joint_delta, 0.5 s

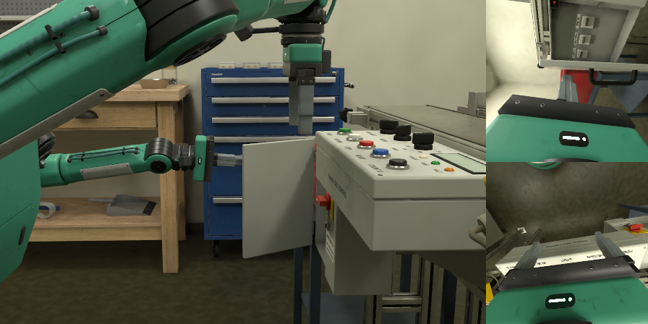R joints 119 0 -95 65 119 -98 66, 587 100 908, 0 0 -100, 0 100 0, 110. L joints -48 57 51 122 38 -16 117, 503 595 751, 99 6 -9, -10 10 -99, 0. Torso joints 306. Camera 475 -738 1005, 2 98 -19, 100 -3 0

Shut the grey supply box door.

R501500500500500499500500 L758505275522349369594501 T499
